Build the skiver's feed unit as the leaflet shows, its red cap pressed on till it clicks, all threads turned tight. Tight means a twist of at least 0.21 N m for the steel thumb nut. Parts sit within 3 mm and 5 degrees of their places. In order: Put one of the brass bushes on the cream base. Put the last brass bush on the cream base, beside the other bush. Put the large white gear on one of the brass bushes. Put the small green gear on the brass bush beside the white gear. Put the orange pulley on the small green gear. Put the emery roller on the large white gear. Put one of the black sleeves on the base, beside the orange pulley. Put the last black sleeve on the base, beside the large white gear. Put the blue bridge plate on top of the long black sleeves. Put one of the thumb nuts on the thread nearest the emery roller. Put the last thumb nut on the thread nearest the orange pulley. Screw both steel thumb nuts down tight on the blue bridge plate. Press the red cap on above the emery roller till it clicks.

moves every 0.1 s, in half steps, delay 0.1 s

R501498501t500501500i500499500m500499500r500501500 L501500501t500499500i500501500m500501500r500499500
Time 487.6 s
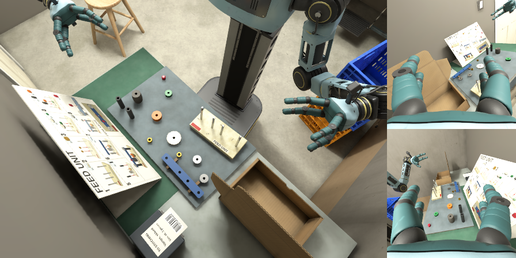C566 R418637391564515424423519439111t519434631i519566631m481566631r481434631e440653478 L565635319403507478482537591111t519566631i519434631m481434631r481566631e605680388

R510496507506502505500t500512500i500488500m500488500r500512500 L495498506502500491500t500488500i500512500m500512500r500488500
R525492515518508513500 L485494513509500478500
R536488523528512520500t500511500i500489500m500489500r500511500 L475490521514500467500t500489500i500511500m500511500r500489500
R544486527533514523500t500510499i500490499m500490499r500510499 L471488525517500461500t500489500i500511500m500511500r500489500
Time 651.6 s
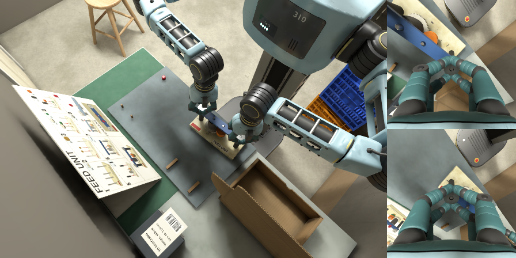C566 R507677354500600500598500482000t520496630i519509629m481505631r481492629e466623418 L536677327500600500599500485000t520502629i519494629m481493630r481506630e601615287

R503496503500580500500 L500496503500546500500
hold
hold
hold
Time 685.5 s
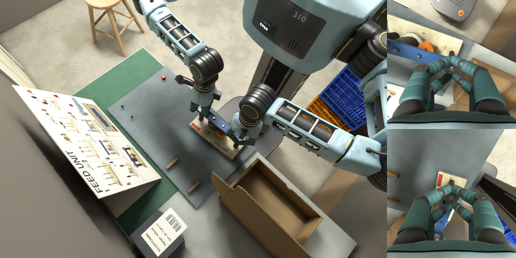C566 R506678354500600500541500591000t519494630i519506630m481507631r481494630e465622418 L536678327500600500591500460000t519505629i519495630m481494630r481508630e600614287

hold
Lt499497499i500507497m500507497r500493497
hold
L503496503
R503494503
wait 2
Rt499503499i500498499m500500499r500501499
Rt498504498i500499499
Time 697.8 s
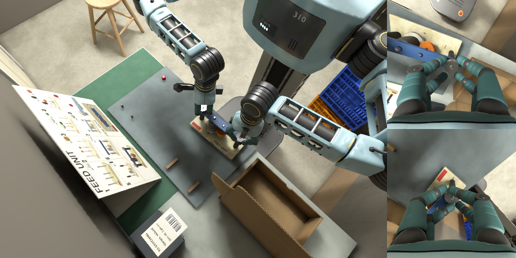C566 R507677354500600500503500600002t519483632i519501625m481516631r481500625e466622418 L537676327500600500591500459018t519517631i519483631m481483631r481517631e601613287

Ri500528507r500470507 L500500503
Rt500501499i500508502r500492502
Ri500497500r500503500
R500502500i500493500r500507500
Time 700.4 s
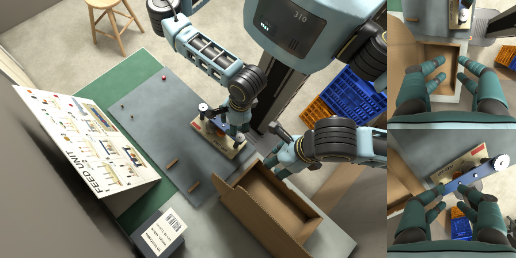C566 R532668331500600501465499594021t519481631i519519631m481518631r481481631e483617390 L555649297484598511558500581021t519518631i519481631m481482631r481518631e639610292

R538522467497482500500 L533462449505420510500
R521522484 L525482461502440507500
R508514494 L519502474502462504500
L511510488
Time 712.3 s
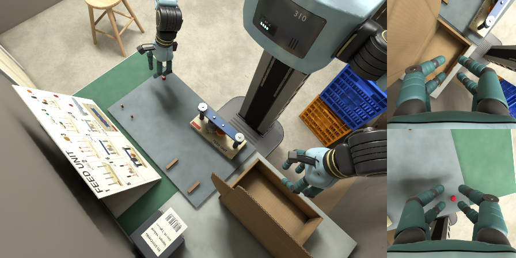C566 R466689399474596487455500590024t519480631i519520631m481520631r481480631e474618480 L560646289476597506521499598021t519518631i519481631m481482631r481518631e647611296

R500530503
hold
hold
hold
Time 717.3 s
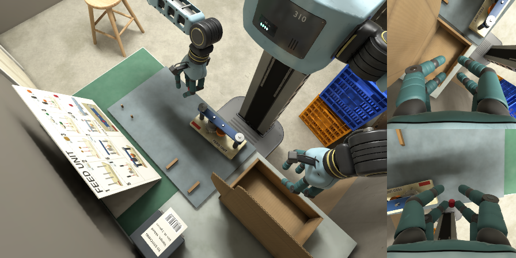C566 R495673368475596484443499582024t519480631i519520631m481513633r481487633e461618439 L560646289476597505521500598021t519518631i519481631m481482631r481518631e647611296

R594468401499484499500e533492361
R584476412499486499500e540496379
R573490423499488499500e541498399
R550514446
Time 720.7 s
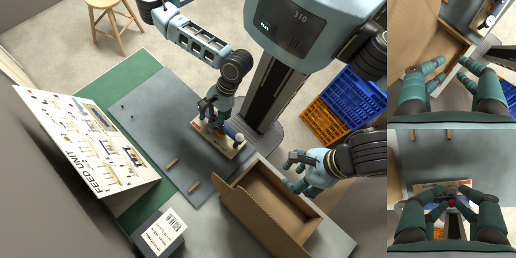C566 R514676343478596481434500575024t519480631i519520631m481516633r481485633e471620407 L560646289476597506521499598021t519518631i519481631m481482631r481518631e647611296

Rm500509499r500491499
Rm500499499r500501499
Rm500495499r500505499
Rr500505499
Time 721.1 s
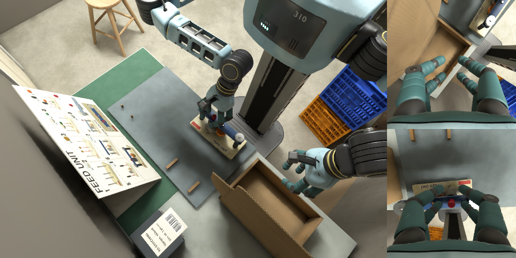C566 R514676344477596481434499575024t519480631i519520631m481527632r481474632e471620407 L560646289476597506521499598021t519518631i519481631m481482631r481518631e647611296

Rm500496499
hold
hold
R500480503t500505500i500495500m500494500r500506500
R500464503
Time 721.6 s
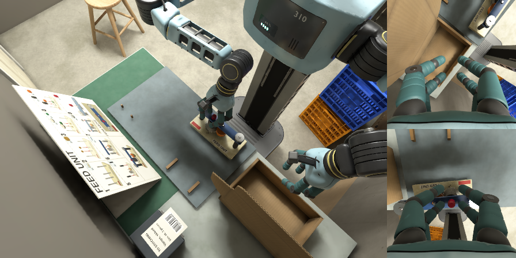C566 R514676343477596481434499575024t519480631i519520631m481521631r481478632e471620407 L560646289476597506521499598021t519518631i519481631m481482631r481518631e647611296

R500464503t500505500i500495500m500494500r500506500
R500478503t500505500i500495500m500494500r500506500
Rt500505500i500495500m500494500r500506500
Rt500505500i500495500m500494500r500506500
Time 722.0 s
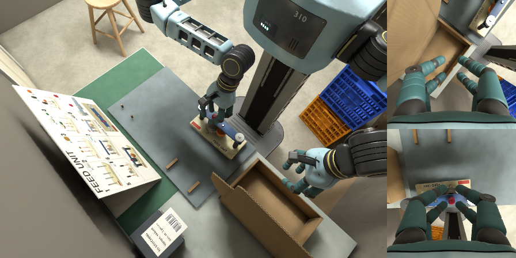C566 R514671343478596481434500575013t519485631i519515631m481515631r481485632e470618407 L560646289476597506521499598021t519518631i519481631m481482631r481518631e647611296

Rt500505500i500495500m500494500r500506500
Rt500505500i500495500m500494500r500506500
Rt500505500i500495500m500494500r500506500
Rt500504500i500495500
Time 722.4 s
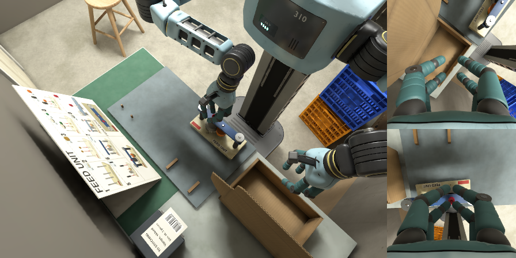C566 R514671343477596481434500575001t519492631i519509631m481508631r481492632e470618407 L560646289476597506521499598021t519518631i519481631m481482631r481518631e647611296

R500502503t500511494i500484492m500483491r500517491
R499508501t500525484i500465475m500464473r500537473
R497512500t500519489i500472482m500471481r500529481
R497516500t500513493i500479488m500478487r500522487
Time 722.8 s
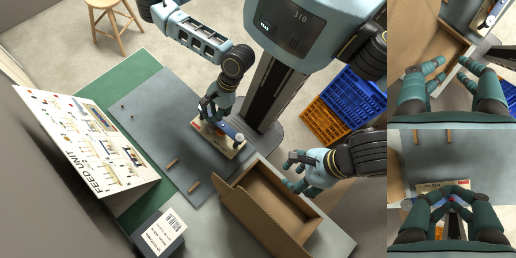C566 R514672343477596481434499575000t519496630i519506631m481505631r481495631e470618407 L560646289476597506521499598021t519518631i519481631m481482631r481518631e647611296

R497518500t500506497i500489494m500488493r500513493
R497520500t500501499i500497498m500496497r500504497
R496524499t500501499i500497498
R494528497t500501499i500497498m500496498
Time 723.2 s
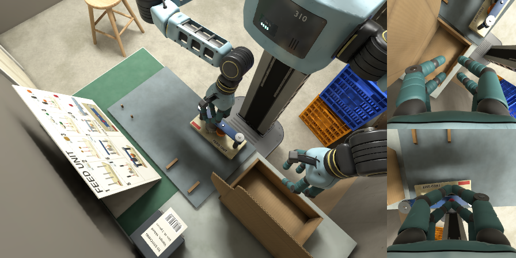C566 R513673343478596481434500575000t519495630i519507631m481506631r481494631e471619407 L560646289476597505521500598021t519518631i519481631m481482631r481518631e647611296

R493528499r500505498
R491532498
R491534498m500494499
hold
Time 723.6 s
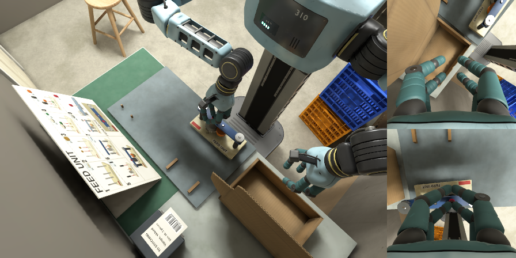C566 R513674343478596481434500575000t519494630i519507630m481507630r481494630e471619407 L561646289476597505521500598021t519518631i519481631m481482631r481518631e647611296

hold
hold
R494522500
R496512502r500506499
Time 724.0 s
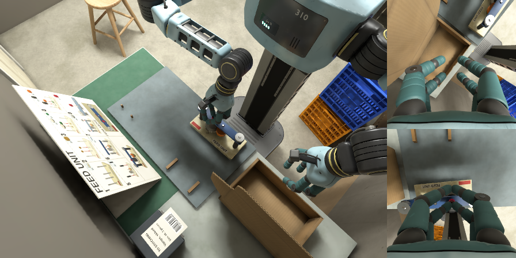C566 R513674343479596482434500575000t519494630i519507630m481507629r481494629e471620407 L561646290476597505521500598021t519518631i519481631m481482631r481518631e647611296

R497500503m500493499
R499492504r500506499
R500492506
hold
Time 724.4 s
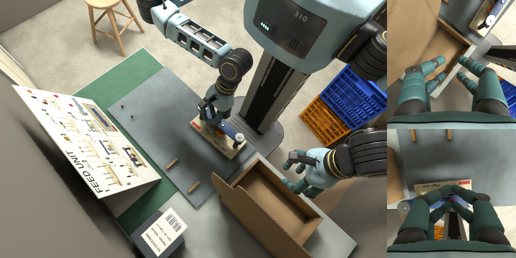C566 R513674343479596482434499575000t519494630i519507630m481507630r481493630e470619407 L560647289476597506521499598021t519518631i519481631m481482631r481518631e647611296

R502494504
hold
hold
Rm500495498
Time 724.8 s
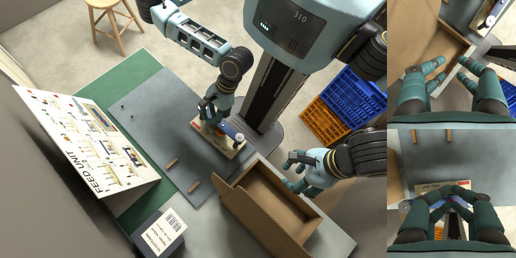C566 R513673343478596481434499575000t519494630i519507630m481506631r481494631e470619407 L560646289476597506521500598021t519518631i519481631m481482631r481518631e647611296

R502494504t500498500i500500499m500498499r500502499
R503484506t500485502i500514501m500513501r500487501
R500466508t500471501i500529501m500529501r500472501
R492444514t500469500i500531501m500532500r500468500
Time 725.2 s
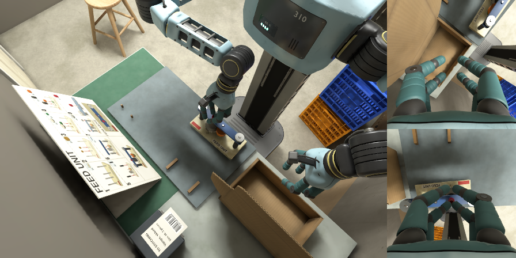C566 R513671343478596481434500575021t519480632i519518631m481516632r481484632e470618407 L560646289476597506521499598021t519518631i519481631m481482631r481518631e647611296

R476436529500490500500t500480499r500477499
R455440551497474500500i500511499m500512499
R432448573497458503500m500504499
R414454590496448504500i500501500
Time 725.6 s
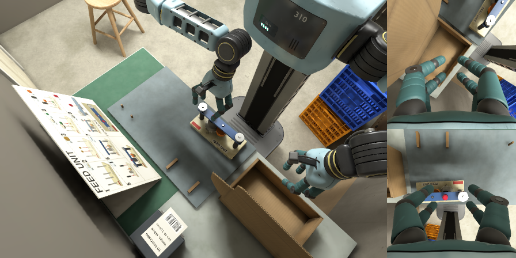C566 R508661350480595477426500568062t519461631i519539631m481539631r481461631e465614417 L560646289476597506521499598021t519518631i519481631m481482631r481518631e647611296

R406454599496446504500t500501500
R402454603497444503500
R402454603497444503500i500499500r500501500
R401454604494444503500m500499500
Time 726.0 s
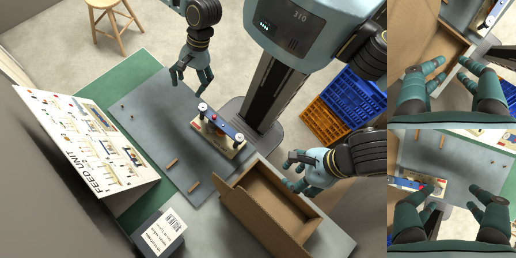C566 R494654363485594470411500545062t519461631i519539631m481539631r481461631e461612439 L560646289476597506521499598021t519518631i519481631m481482631r481518631e647611297

R402454603494446503500
R404454602494448503500
R414466590496452502500
R431488572497462500500
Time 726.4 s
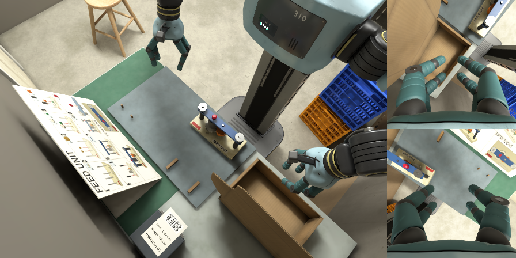C566 R476646381495593464401500513061t519461631i519539631m481538631r481462631e470612475 L560646289476597506521499598021t519518631i519481631m481482631r481518631e647611296

R454504547499474501500
R474508525
hold
R499500504500498500500
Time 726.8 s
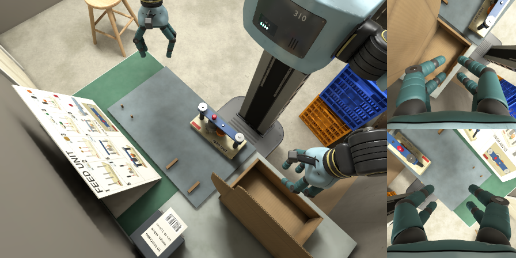C566 R470647387499593462400500501061t519461631i519539631m481538631r481462631e475612482 L560646289476597506521499598021t519518631i519481631m481482631r481518631e647611296

hold
hold
hold
hold
hold
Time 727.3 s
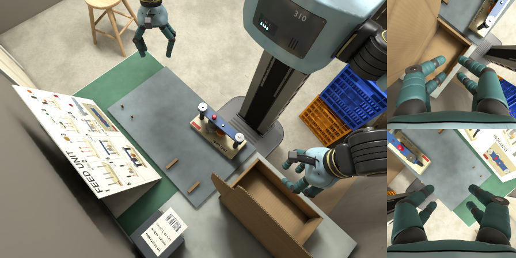C566 R470647387500593462400500501061t519461631i519539631m481538631r481462631e475612482 L560646289476597505521500598021t519518631i519481631m481482631r481518631e647611296

R503500500
hold
R503500500
hold
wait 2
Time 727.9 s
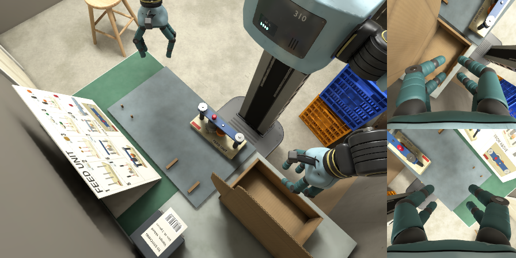C566 R470647387500593462400500501061t519461631i519539631m481538631r481462631e475612482 L560646289476597506521500598021t519518631i519481631m481482631r481518631e647611296

hold
hold
hold
hold
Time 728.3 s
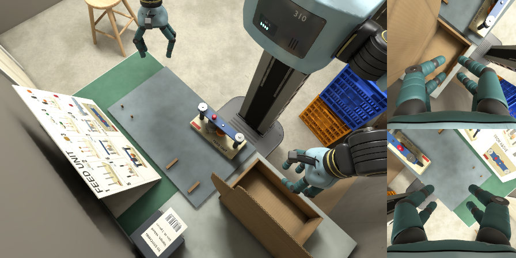C566 R470647387500593462400500501061t519461631i519539631m481538631r481462631e475612482 L560646289476597506521500598021t519518631i519481631m481482631r481518631e647611296

hold
hold
hold
hold
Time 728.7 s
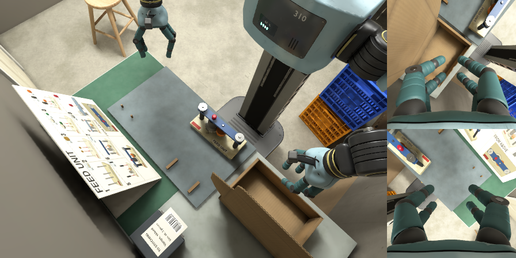C566 R470647387500593462400500501061t519461631i519539631m481538631r481462631e475612482 L560646289476597506521500598021t519518631i519481631m481482631r481518631e647611296

done
